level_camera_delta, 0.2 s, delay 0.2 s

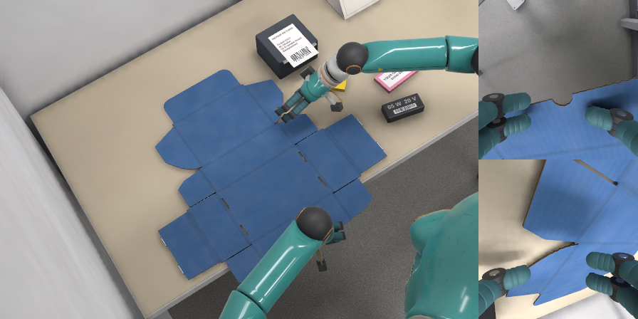R -11 1482 937, -65 76 -3, -42 -39 -82, 52, tips 0 -35 133, 12 34 133, -12 34 133. L 34 1514 599, 0 97 25, -99 4 -16, 51, tips 0 34 132, 12 -34 133, -12 -34 133. Base. Camera 2315, -8 88 47, 100 9 0

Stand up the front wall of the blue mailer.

R481500502499502500501t500500500i500500500m500500500 L501512499500500500501t500501501i500500500m500500500 B500500500
